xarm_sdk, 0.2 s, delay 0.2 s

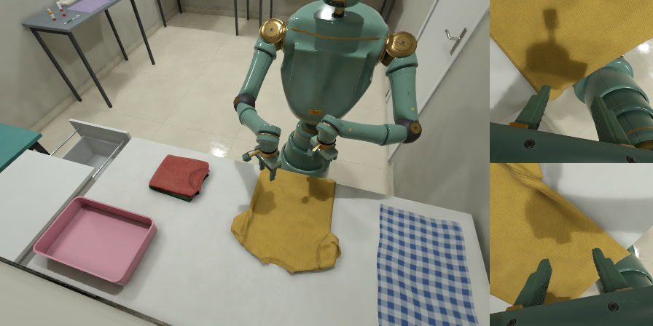R 519 -127 144, 1 1 -100, -61 -79 -2, 56. L 401 65 130, 0 1 -100, -70 -72 -1, 56. Base. Camera 1112 8 964, -58 -22 -78, -32 95 -3
right.set_servo_cartesian([519.0, -126.7, 143.7, -179.1, 0.1, -37.4])
right.set_gripper_position(432)
left.set_servo_cartesian([400.9, 65.4, 130.2, -179.7, 0.6, -44.3])
left.set_gripper_position(434)
base.move(0.0, 0.0, 0.0)

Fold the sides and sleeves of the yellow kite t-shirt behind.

right.set_servo_cartesian([518.9, -127.2, 143.4, -179.1, 0.1, -37.4])
left.set_servo_cartesian([401.1, 65.2, 130.0, -179.7, 0.6, -44.3])
base.move(13.5, -24.3, 5.9)
